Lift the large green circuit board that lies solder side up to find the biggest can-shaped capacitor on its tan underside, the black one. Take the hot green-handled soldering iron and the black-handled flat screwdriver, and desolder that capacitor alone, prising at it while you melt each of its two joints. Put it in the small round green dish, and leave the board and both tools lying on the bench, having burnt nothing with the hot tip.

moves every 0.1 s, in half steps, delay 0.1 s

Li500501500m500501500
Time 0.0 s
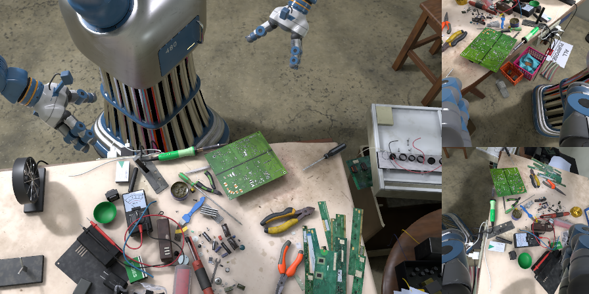C562 R428723386575566493511478403114t500428616i515570617m485570617e396622431 L539745456452563438419495558115t500572616i515429617m485429617e545653536

R502500501496496500500 L500502500499500497500t500495500i500506500m500506500
R507500503488490501500 L501504498495502496500t500488500i500512500m500512500
R511498505484484502500 L500508496492504492500t500488500i500511500m500511500
R515498505479480502500 L501510494490504489500t500490499i500511499m500511499
R517500505475478502500 L501512494488506488500t500490499i500511499m500511499
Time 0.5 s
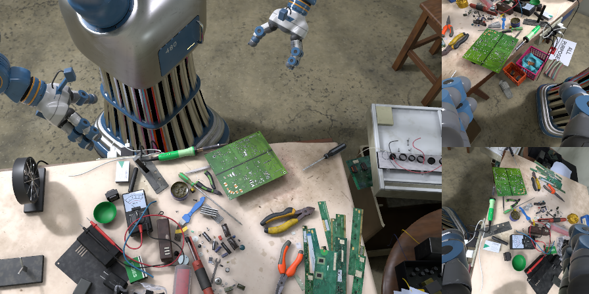C562 R429723387575566494520469407114t500428616i515570617m485570617e396622431 L540747455454562437420502560097t500561616i515441618m485441618e545654536

R516500507472476503500 L501514494486506487500t500489500i500511500m500511500
R516498507472474503500 L501514492484506486500t500488500i500512500m500512500
R517498505475474502500 L501516492484506486500t500488500i500512500m500512500
R517500505475476502500 L501516492485506485500t500488500i500512500m500512500
R517500505472476503500 L500516491485506485500t500488500i500512500m500512500
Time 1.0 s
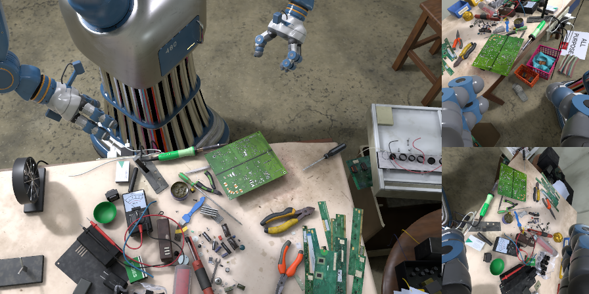C562 R434723388574567495542448425114t500428616i515570617m485570617e397621432 L540751453458559431425520563066t500545616i515457617m485457617e549661541

R516500507472476503500 L501516492485506485500t500488500i500512500m500512500
R518500508475476502500 L501516492485508485500t500488500i500512500m500512500
R519500506475476502500 L501514492484508486500t500487500i500512500m500512500
R517500505472476503500 L501514492484506486500t500493500i500505500m500505500
R517498505472474503500 L501516492485506485500t500493497i500506498m500506498
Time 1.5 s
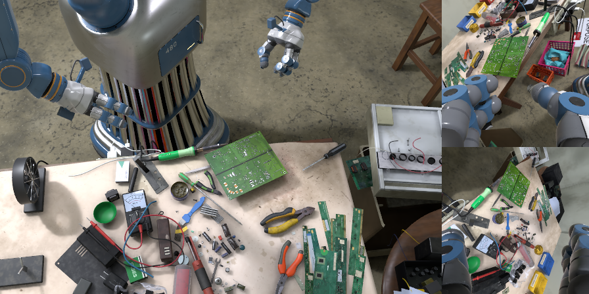C562 R440723390574567495558433453114t500428616i515570617m485570617e398621433 L540755450461554425434540563033t500528616i515473618m485473618e552671545

R516498507473474501500 L501516492485506485500t500497500i500503500m500503500
R517502505475476502500 L500516491484506486500t500497499i500502499m500502499
R517504505474476504500 L501516492484506486500t500491496i500507497m500507497
R516504507472476503500 L501516492485506485500t500498500i500502500m500502500
R516504507473476501500 L501514492483506484500t500498500i500502500m500502500
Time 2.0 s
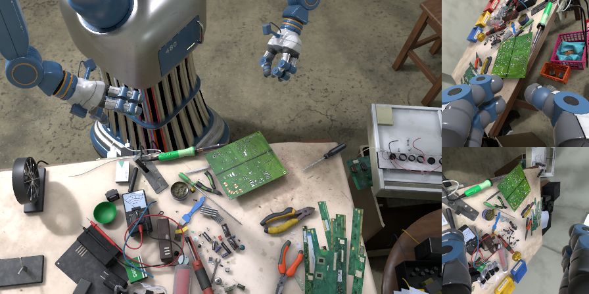C562 R445724392573568495567427487114t500428616i515570617m485570617e398620433 L541760448464547420445558560020t500521614i515478616m485478616e554683550

R517506505475474502500 L501516492485506485500t500494497i500506498m500506498
R517508505475474502500 L501516492485506485500t500502501i500499501m500499501
R517510505473476501500 L501516492485506485500t500496499i500504499m500504499
R518512508472476503500 L500514491484508486500t500504503i500499502m500499502
R513510506479480502500 L501512494487506490500t500499500i500502500m500502500
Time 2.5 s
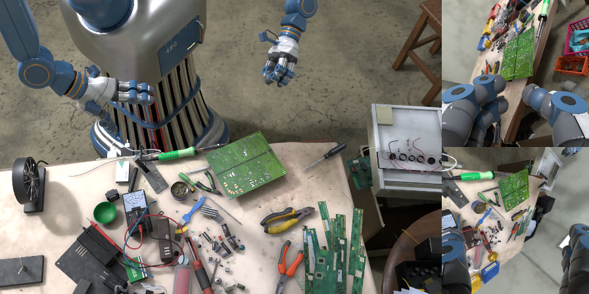C562 R450726393573568495567430523114t500428616i515570617m485570617e399621432 L541765445465540415458574553015t500518614i515481616m485481616e554696554

R507506503488488501500 L499506497492502492500t500503502i500498501m500498501
R504502502493494501500 L501504498
R503504503496496500500e493504497 L500504500497502497500
R505508504497494501500e481510494 L500502500
R504506502496494500500e471510496 L499502497496502498500t500501500
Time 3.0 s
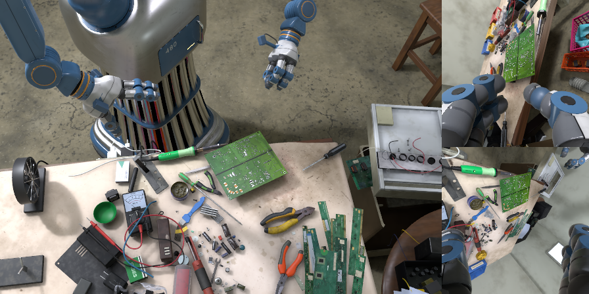C562 R452728394572569496565433536114t500428616i515570617m485570617e399622430 L541767445465537414464580549019t500521616i515480617m485480617e553702555

R503500499494496499500e468510499 L499502497496502498500
R502500501496496500500e468510499 L500504500497500497500
R503502503496494500500e469512497 L500504500497500497500
R504502502494494499500e466514498 L499504497495502496500
R510508502487488501500e449528493 L501506494492504492500
